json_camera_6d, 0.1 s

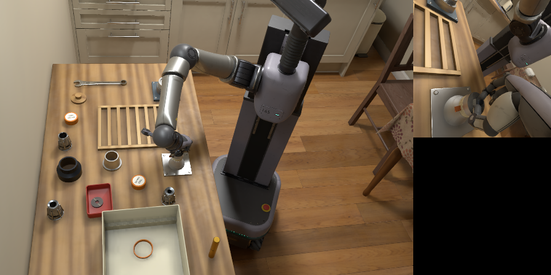R -97 54 1390, -14 64 75, 67 -50 55, 6, tips 15 25 91, 16 50 92, 6 37 53, -9 36 47. Base. Camera 1164, 13 -65 -75
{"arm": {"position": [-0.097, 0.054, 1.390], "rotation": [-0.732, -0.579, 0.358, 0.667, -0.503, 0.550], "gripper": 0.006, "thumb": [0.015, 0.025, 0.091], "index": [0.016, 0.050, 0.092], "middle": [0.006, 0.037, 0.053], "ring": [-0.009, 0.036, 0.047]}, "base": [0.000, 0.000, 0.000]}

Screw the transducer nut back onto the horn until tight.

{"arm": {"position": [-0.098, 0.054, 1.388], "rotation": [-0.390, -0.736, 0.554, 0.911, -0.219, 0.349], "gripper": 0.000, "thumb": [0.016, 0.041, 0.083], "index": [0.018, 0.034, 0.082], "middle": [0.006, 0.037, 0.053], "ring": [-0.009, 0.036, 0.047]}, "base": [0.000, 0.000, 0.000]}
